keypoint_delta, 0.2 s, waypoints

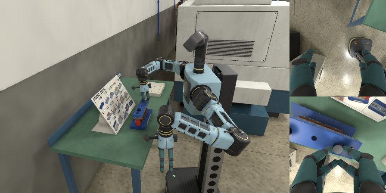R -12 736 1329, 10 99 2, -11 0 99, 20, tips 19 -18 131, 19 18 131, -19 6 127, -19 -6 127. L 72 657 656, 0 100 0, -1 0 100, 112, tips 19 66 131, 19 -66 131, -19 -66 131, -19 66 131. Base. Camera 1738, -1 47 88, 100 3 0

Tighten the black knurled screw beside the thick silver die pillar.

R499500496480501504514501467t500513496i500480492m500494497r500506497 L500500500 B500500500
